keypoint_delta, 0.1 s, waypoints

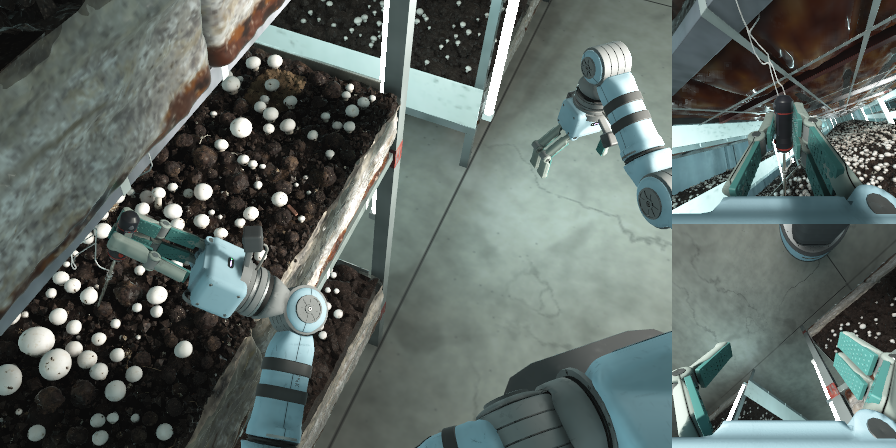R 434 990 914, 0 100 0, -94 0 -33, 120. L -242 668 499, -84 -54 11, -5 28 96, 20. Camera 2116, 0 79 61, 100 0 0

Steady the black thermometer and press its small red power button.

R500500500 L511478506503496496502499509
